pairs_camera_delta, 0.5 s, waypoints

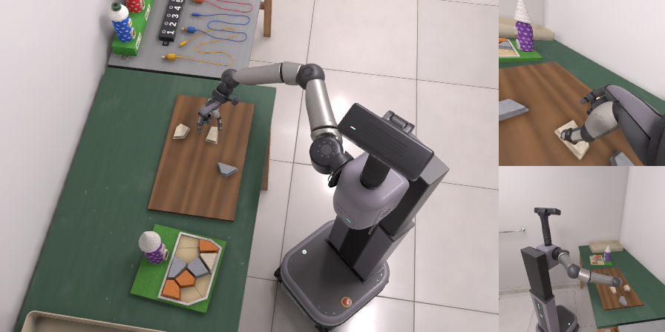R -144 -135 1887, 8 86 50, -98 16 -12, 38, tips 12 4 105, 13 74 105, 5 37 62, -8 34 55. Base. Camera 2614, -1 -45 -89

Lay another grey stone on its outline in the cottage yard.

position x=+1 y=-104 z=+72 rotation rx=+0.1 ry=+11.9 rz=+17.1 grip=+1 thumb thumb_x=+0 thumb_y=+0 thumb_z=+0 index index_x=+0 index_y=+0 index_z=+0 middle middle_x=+0 middle_y=+0 middle_z=+0 ring ring_x=+0 ring_y=+0 ring_z=+0 | base forward=+0 left=+0 turn_left=+0.0
